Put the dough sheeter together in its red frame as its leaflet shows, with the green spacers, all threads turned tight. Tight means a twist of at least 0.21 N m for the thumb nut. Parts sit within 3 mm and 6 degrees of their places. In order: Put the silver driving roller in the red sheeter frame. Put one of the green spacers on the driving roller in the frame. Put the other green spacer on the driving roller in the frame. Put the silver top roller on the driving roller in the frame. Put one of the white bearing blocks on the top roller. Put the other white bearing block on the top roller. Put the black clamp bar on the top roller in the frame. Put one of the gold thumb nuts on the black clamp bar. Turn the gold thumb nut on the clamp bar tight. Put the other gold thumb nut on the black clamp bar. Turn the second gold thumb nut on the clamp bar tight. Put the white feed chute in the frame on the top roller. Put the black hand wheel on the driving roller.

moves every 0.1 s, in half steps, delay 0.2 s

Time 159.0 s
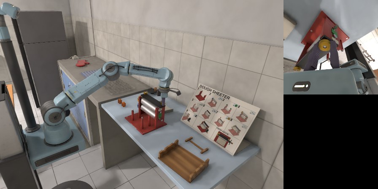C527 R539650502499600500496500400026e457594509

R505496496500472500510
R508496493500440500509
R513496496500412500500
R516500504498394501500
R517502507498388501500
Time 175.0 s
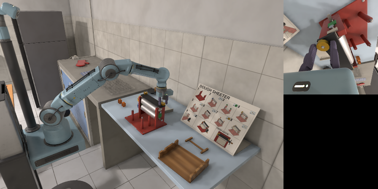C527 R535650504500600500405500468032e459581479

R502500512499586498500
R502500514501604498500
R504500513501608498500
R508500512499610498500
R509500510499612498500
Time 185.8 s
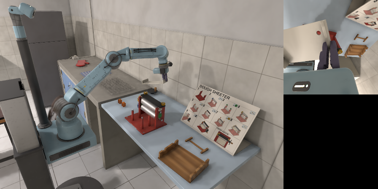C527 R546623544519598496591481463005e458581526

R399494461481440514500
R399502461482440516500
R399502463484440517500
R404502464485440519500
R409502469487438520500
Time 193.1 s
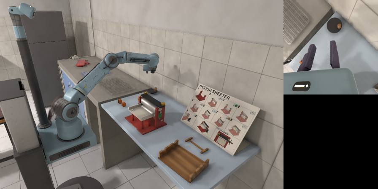C527 R528633611505572569600499493038e451589540

R529604554509532495500
R528604552507530496500
R523586541506524498500
R517566528506518498500
R510536514504512499500
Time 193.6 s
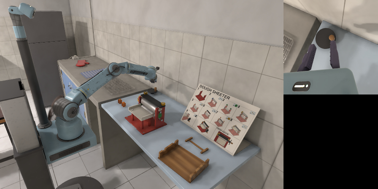C527 R537660626528566570593499463038e453609551

hold
hold
hold
hold
hold
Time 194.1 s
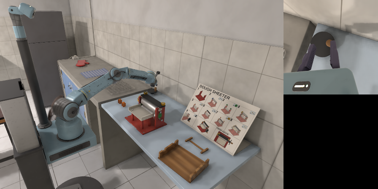C527 R539669630534565568589500455038e454617553

R504514501
R509526502
R511536503
R507536504
R504534507
R503528510
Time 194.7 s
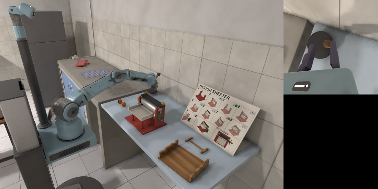C527 R541673630535565568589500455038e456621553

R503524510
R503522510
R502514506
hold
R500500500
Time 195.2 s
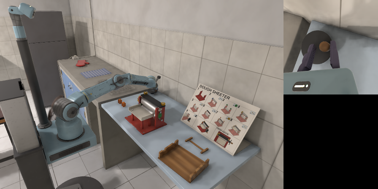C527 R542681633535565568589500454038e458630552

hold
hold
hold
R500500500500502500462
hold
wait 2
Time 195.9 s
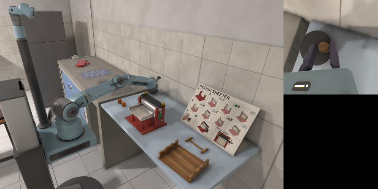C527 R542682633535564568589500454031e458631552

hold
hold
R500496500
R500488500
R500478500
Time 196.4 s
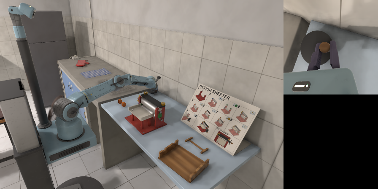C527 R542682633535564568589500454020e458631553

R500472500
R500470500
R500474500
R499484498
hold
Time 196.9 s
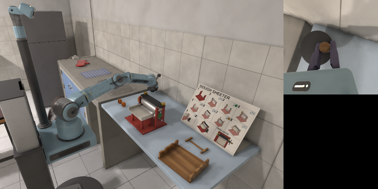C527 R542676633535565568589500454020e458628552

hold
hold
R499468498504502507500
R499434496505508517500
R499400490507512525500
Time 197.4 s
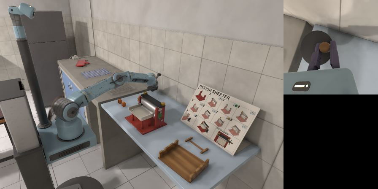C527 R542674633535565568589501454020e457626552

R498392486507514531500
R499390482507514531500
R498404478506514527500
R498406471507514529500
R498398457508516535500
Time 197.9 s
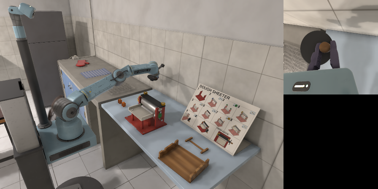C527 R542647629526567569580525445020e461618547

R500408446506518536500e530474455
R499428446505516530500e501452477
R498448451504512526500e481442491
R497452449506512525500e481442491
R499458435504512526500e474438489
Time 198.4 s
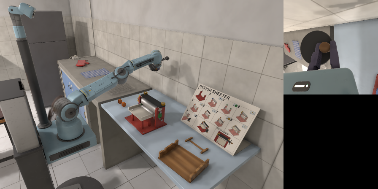C527 R541625617517570570560549437020e467611537

R499468421502514527500e472434490
R498472409500514529500
R500482394500516529500
R502492380499516532500
R500498373499516532500
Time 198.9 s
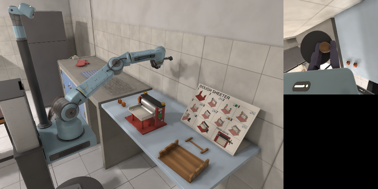C527 R540615597508571570538563433020e461593534

R501502372497516530500
R500502375497516530500
R500502375497516530500
R501502372497518530500
R501500372495518531500
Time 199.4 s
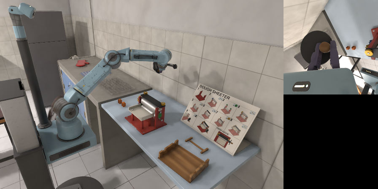C527 R540615564498572569508569428020e458580524

R501500370492516529500
R501502372492516529500
R500502375492516529500
R501502372492518528500
R502504374492518528500
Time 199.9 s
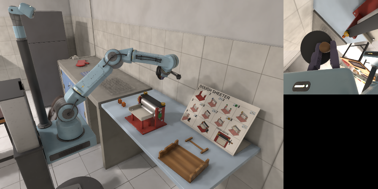C527 R539615530489574567478563426020e462575509

R500512375490518530500
R501524377488520531500
R500538383487522533500
R501558393485522534500
R502578408483522534500
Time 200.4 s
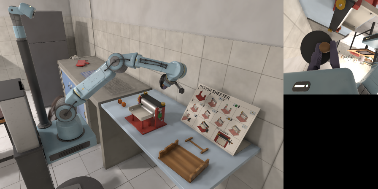C527 R539618496480575563449547428020e470576492

R498594438484522530500
R499610461485520527500
R501616481484518524500
R500618487484518522500
R498608494487514519500
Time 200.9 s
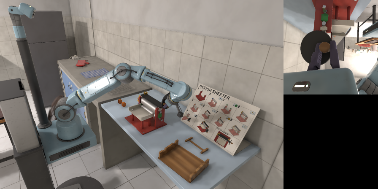C527 R538643478470576557426519436020e480588484

R498598494490512516500
R499578498
R497560503499502502500e513546523
R499550502
R499544502
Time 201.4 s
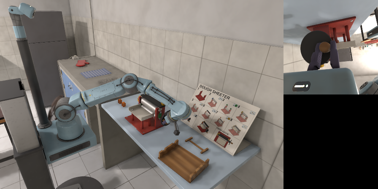C527 R538669477465577554418502443020e487606490

R498526501
hold
hold
R497496497502500499500
R493496496504500499500
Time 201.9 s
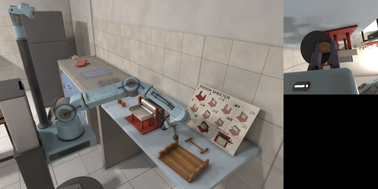C527 R537676477465577554418502443020e489612493

R494496495
hold
hold
hold
R493498506500502500500
R489498514
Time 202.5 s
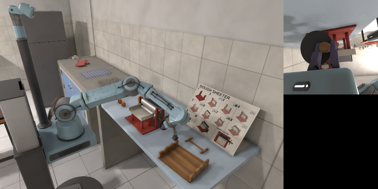C527 R537676476465576555418503443020e489611492

R489498518
R490498516
R492498509
hold
R500498500
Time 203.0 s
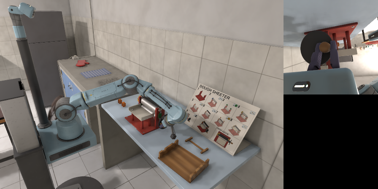C527 R534676479466576555417503444020e488610496

hold
hold
R495498506502502501500
R489500514502504501500
R486498517502506501500
R488498514
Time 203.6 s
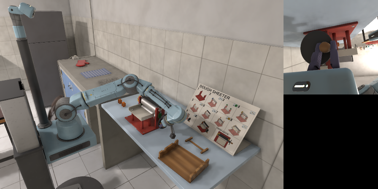C527 R534676480465576555417502444020e487609497

R493498506
hold
hold
R499500502502500501513
hold
